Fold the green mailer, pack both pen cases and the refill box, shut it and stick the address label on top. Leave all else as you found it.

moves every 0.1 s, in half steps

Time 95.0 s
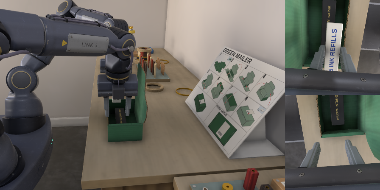C523 R489583413496598521599500516050e442513343 L484582449502599483401500485029e430519513

R500518510 L523580460e558536484
L507562480
L500534497
L498514503
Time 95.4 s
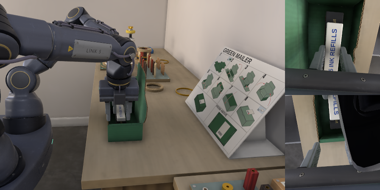C523 R490588415496598521599500516050e444514343 L489597441503598483401500485029e438524511

R499498502 L499506502500500500514
hold
hold
hold
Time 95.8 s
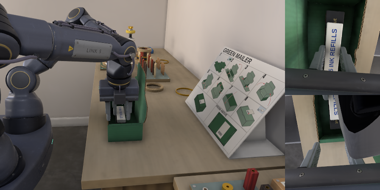C523 R490588415496598521599500516050e444514343 L489598441503598483401500485034e439524511

hold
L497500500
L497492500500500500496
L498450503
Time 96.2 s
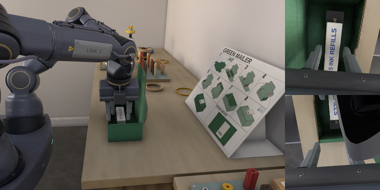C523 R490588415496598521599500516050e444514343 L489596442502598483401500485043e438524511

L498404503
L495382509
L493384512500500500496e475478493
L492386517e480482493
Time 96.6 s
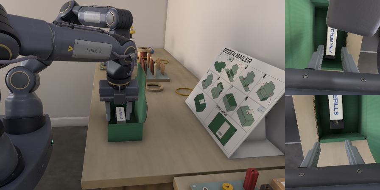C523 R490588415496598521599500516050e444514343 L488574443503598482401500485035e432518510

L497388518502500501496e487484487
L515394519
L541412519
L575454514
